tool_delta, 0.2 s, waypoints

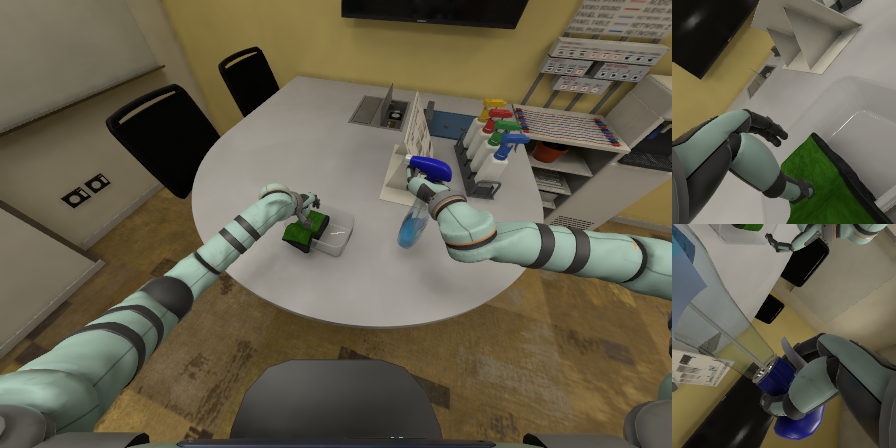R 211 328 411, 46 11 88, -89 0 46, 31, tips 13 16 104, 18 62 105, 3 57 105. L -80 546 475, 6 99 12, -41 14 -90, 60, tips 13 -3 104, 18 -76 105, 3 -75 105. Base. Head 0 47. Camera 656, 0 78 62, 100 0 0

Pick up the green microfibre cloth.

R500500499499500500485t500506499i499495499m500500500 L497503518500500500501t500501500i500500500m500501500 B500500500
